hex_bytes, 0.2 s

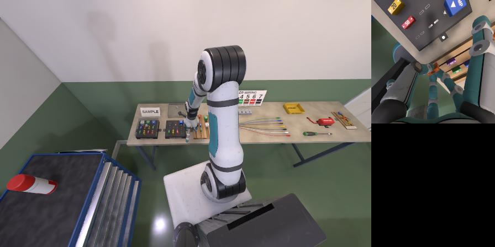R 41 774 502, 1 100 0, 100 -1 2, 4, tips 0 -10 145, 104 -34 136, 6 8 146, -6 8 146, -100 -32 140. Base. Camera 1723, 0 81 58, 100 0 0

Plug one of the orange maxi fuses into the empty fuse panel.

8596027FA800800800D228008008007D680E817800800800800800800800800800800800800
